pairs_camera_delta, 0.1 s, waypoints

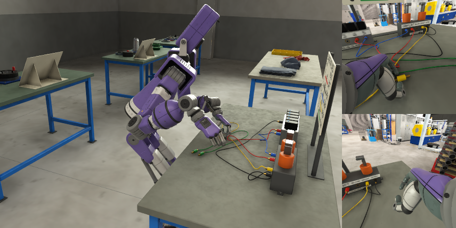R 210 125 1282, 44 75 49, 39 34 -86, 10, tips 18 29 106, 18 65 108, 6 43 74, -10 40 66. L 291 137 1766, -26 96 -8, -87 -20 46, 12, tips 18 -27 106, 18 -66 107, 6 -43 74, -10 -41 66. Base. Camera 739, 3 -94 -35

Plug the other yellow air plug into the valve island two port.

R: position x=+1 y=+0 z=+1 thumb thumb_x=-1 thumb_y=+0 thumb_z=+0 index index_x=+0 index_y=+0 index_z=+0 middle middle_x=+0 middle_y=+0 middle_z=+0 ring ring_x=+0 ring_y=+1 ring_z=-1 | L: position x=-1 y=+6 z=+1 rotation rx=+0.0 ry=-0.1 rz=+0.0 grip=-1 thumb thumb_x=+0 thumb_y=+0 thumb_z=+0 index index_x=+0 index_y=+0 index_z=+0 middle middle_x=+0 middle_y=+0 middle_z=+0 ring ring_x=+0 ring_y=+0 ring_z=+0 | base forward=+0 left=-1 turn_left=+0.0
